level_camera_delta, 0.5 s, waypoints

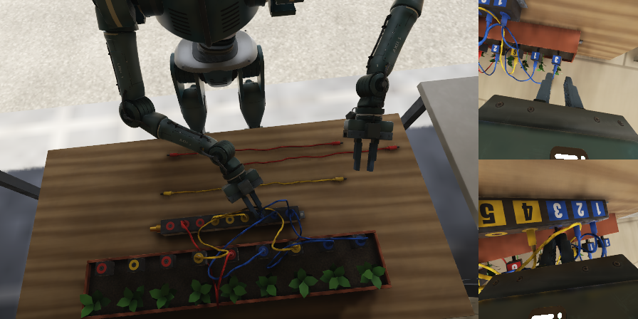R 22 837 190, 49 50 -71, 83 0 56, 11. L 301 709 281, -7 50 -86, 100 0 -9, 24. Base. Camera 1729, -4 92 40, 100 4 0

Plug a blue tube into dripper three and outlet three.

R499527503505500504489 L500500500 B500500500
